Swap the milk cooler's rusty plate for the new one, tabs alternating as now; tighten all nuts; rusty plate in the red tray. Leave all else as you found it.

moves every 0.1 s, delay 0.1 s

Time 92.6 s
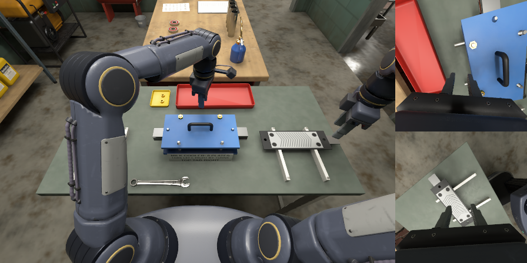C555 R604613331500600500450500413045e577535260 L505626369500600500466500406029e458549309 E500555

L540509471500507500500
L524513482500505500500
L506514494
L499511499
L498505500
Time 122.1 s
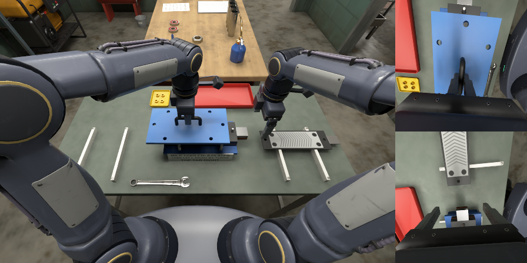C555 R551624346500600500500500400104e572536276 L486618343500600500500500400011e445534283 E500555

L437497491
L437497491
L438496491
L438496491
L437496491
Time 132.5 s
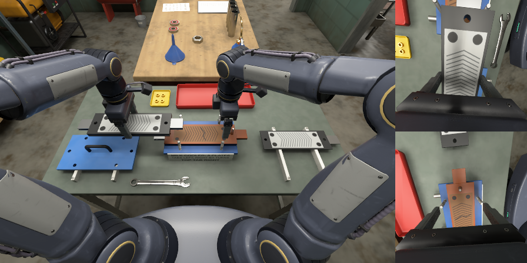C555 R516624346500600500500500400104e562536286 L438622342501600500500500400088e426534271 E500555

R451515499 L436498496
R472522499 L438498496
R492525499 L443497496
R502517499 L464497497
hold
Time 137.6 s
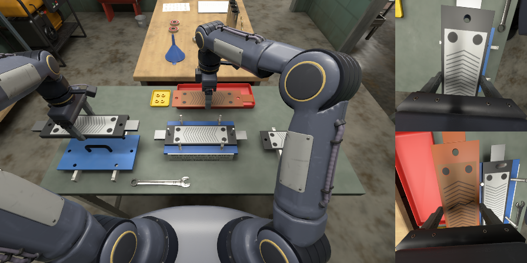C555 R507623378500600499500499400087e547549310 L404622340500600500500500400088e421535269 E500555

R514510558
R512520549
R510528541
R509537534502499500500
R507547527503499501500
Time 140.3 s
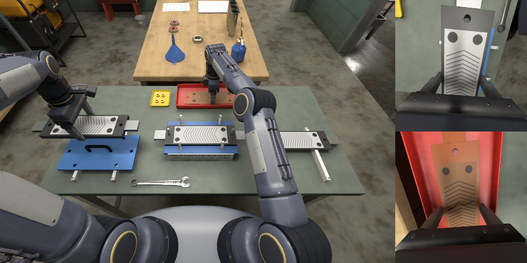C555 R515658412500600500501500400087e536592336 L404622340500600500500500400088e421535269 E500555

hold
hold
hold
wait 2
R501482499
R502465497501500501503
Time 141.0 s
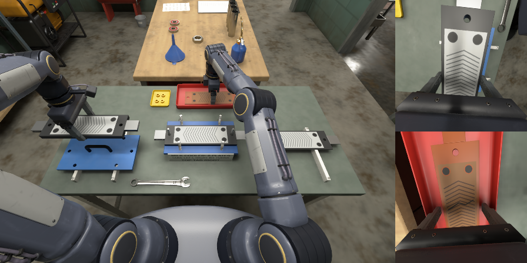C555 R515657411501600500501500400098e536592336 L404622340500600500500500400088e421535269 E500555

R512456489500500501500
R524458479
R534472473
R538491469
R542499465
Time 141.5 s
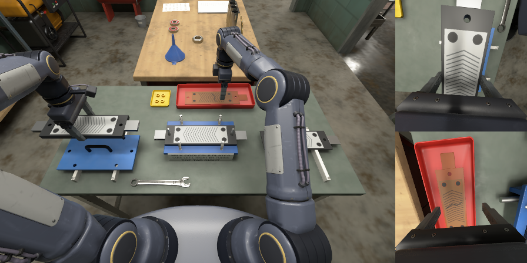C555 R526639403500600501501501400101e546572329 L404622340500600500500500400088e421535269 E500555

R547500461
R550500458
R551500457
R551499457
R552499457
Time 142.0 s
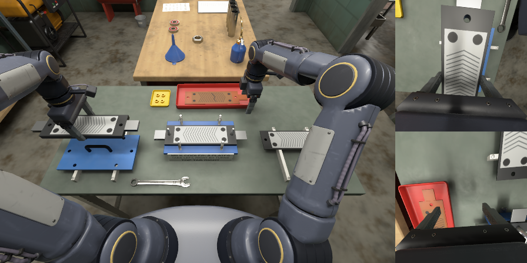C555 R551639382500600501501501400101e566553312 L404622340500600500500500400088e421535269 E500555

R551499458499501500500
R550500458
R550500458
R550499459
R548504460
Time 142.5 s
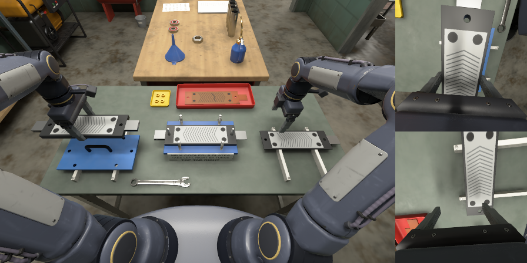C555 R579639359500600500500500400101e579544292 L404622340500600500500500400088e421535269 E500555

R542516464
R531520474
R514510488
hold
R500499499
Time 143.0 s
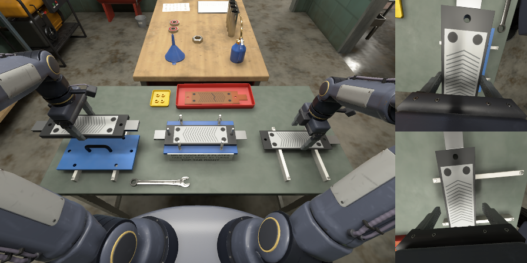C555 R595645346499600500500500400101e584542282 L404622340500600500500500400088e420535269 E500555

hold
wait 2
R500499500
hold
R499500500
hold
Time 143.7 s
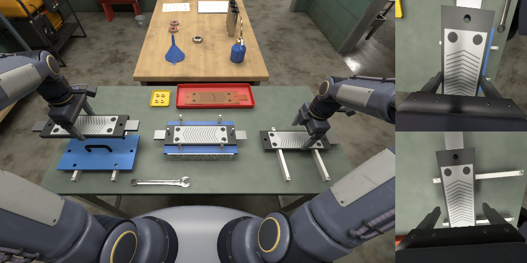C555 R595645347500600500500500400101e584542283 L404622340500600500500500400088e421535269 E500555

hold
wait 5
R500508500
R500517500
R500517500
R500511499
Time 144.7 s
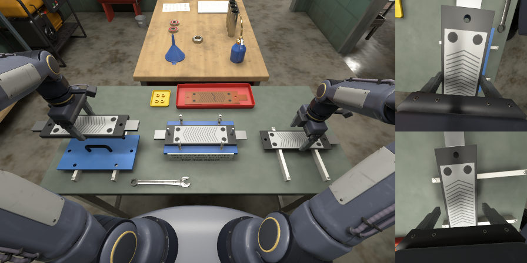C555 R595649347500600500500500400101e584543285 L404622340500600500500500400088e421535269 E500555

R500506499
R500503499
hold
R500500499500500500460
R500499499500500500460
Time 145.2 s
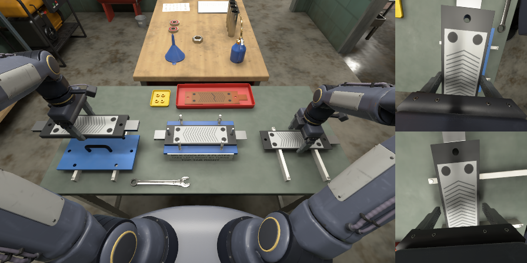C555 R595652347500600500500500400101e585545287 L404622340500600500500500400088e421535269 E500555

R500499499500500500460
R500499500500500500460
R500499499500500500490
R500499499500500500490
R500499499500500500490
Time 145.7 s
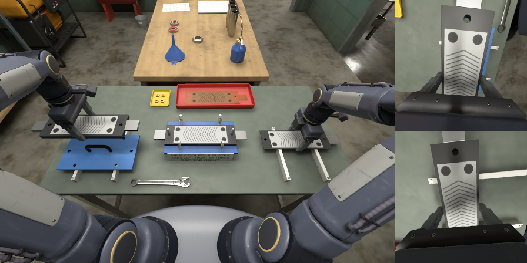C555 R595652347500600500500500400087e585545287 L404622340500600500500500400088e421535269 E500555

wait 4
R500496499
R500492499
R500485499
R500478499
R496460499
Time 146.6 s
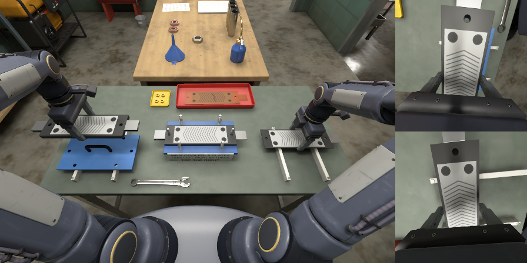C555 R595649347500600500500500400087e584544285 L404622340500600500500500400088e420535269 E500555

R490445499
R474447499
R458459499
R445475499
R438489498500500500500
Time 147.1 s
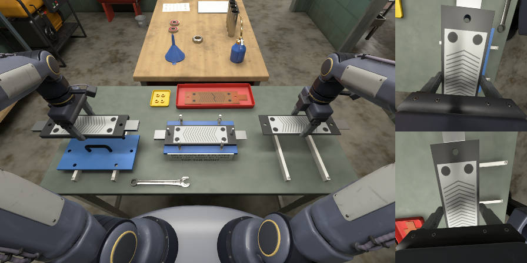C555 R584625347500600500500500400087e579538274 L404622340500600500500500400088e421535269 E500555

R436497498
R436499498
R434500498
R434499498
R437499498
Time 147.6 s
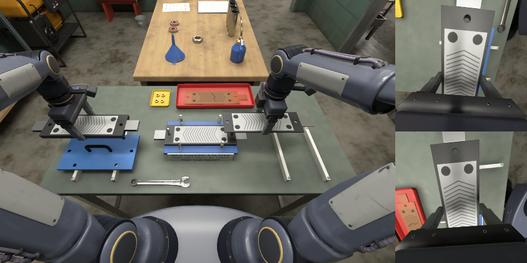C555 R549623347500600500500500400087e574537278 L404622340500600500500500400088e421535269 E500555

R437499498
R436499498
R437501498e470503524
R441507498
R449513498
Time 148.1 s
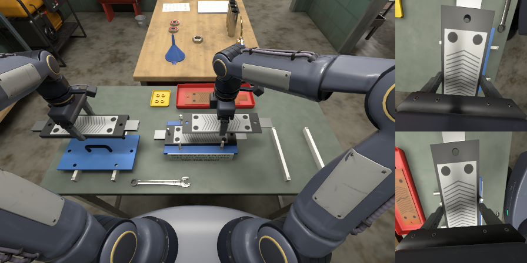C555 R514623346500600500500500400087e562538290 L404622340500600500500500400088e421535269 E500555

R470510499
hold
R502498499
hold
hold
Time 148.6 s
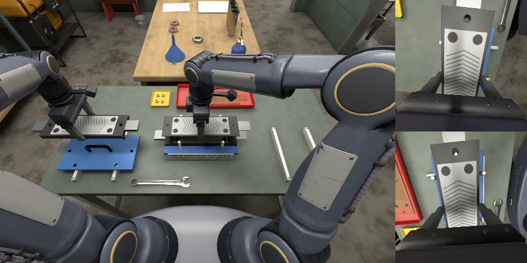C555 R500627345500600500500500400087e554540296 L404623340500600500500500400088e421535269 E500555

hold
hold
R502499499
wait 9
R501500499
R501502499
